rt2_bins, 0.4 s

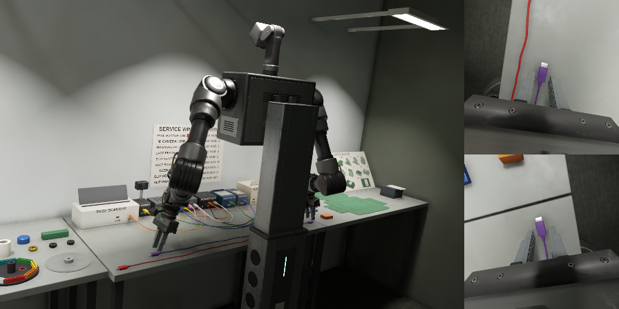R 168 -485 798, 2 -31 -95, -100 -6 0, 26. L 112 410 797, -3 31 -95, 100 7 -1, 26. Base. Camera -1191 1019 1436, 81 -57 -17, -56 -82 10

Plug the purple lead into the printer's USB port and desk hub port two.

0 129 127 114 128 128 128 195 128 128 114 127 127 129 195 128 128 128
